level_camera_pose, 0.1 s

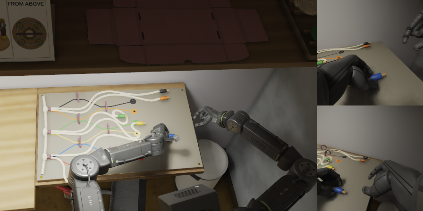R 342 1302 825, -57 82 -9, -15 0 99, 13, tips 13 22 105, 13 58 105, 5 36 62, -8 34 55, -18 33 50. L 236 1373 788, 55 82 16, 29 0 -96, 13, tips 13 -22 105, 13 -57 105, 5 -37 62, -8 -34 56, -18 -33 50. Base. Camera 1385, 12 82 56, 99 -14 0
R586825456443582491485500599013t500500500i500500500m500500500r500500500l500500500 L559843447555582516529500404013t500500500i500500500m500500500r500500500l500500500 B500500500

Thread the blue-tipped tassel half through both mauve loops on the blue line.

Ri500499500l500501499 L559844447555582516529500404008t500496500i500504500m500500501
